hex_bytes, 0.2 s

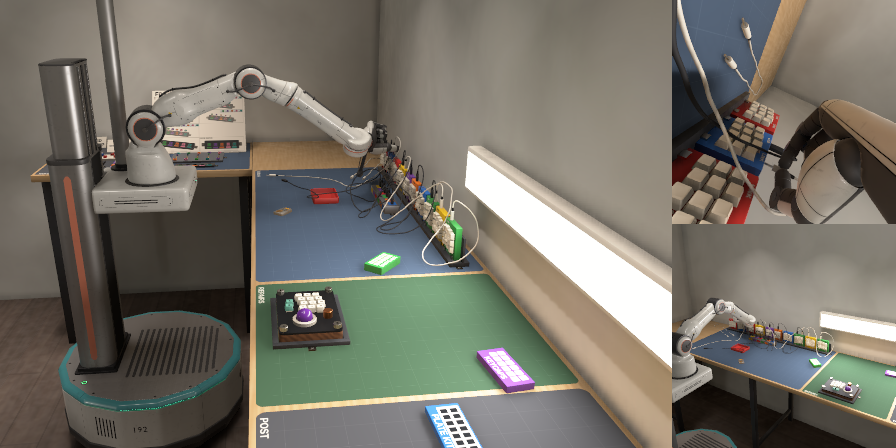R 229 524 2264, 86 22 46, -46 -6 89, 0, tips 24 53 156, 27 75 158, 9 64 89, -15 61 79, -32 60 72. Base. Camera 659, 0 35 94, 100 -1 0

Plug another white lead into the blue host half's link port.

7FB80B811800800800FFF800800800800800800800800800800800800800800800800800800
